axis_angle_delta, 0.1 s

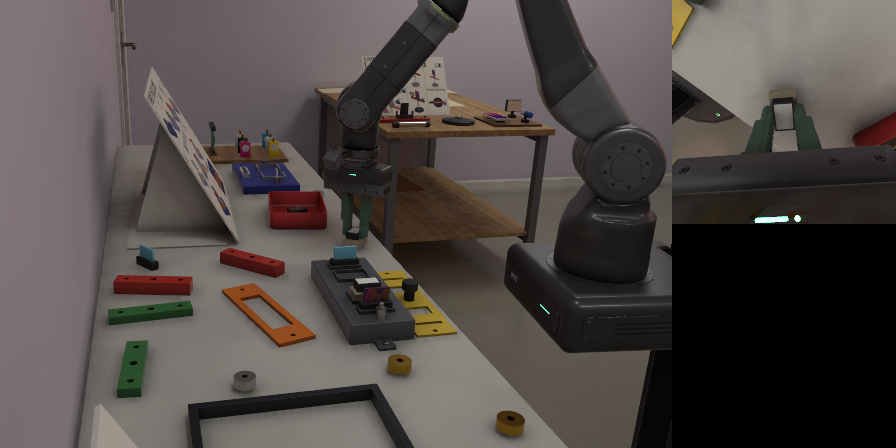R 434 -177 34, 0 0 -100, 83 -56 0, 21. Base. Camera 644 994 443, -14 -94 -32, -99 13 4

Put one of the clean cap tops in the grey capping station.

position: 0.1 0.8 3.1; rotation: 0.02 0.03 -1.00 2.0; gripper: 0.0
base: 0.0 0.0 0.0
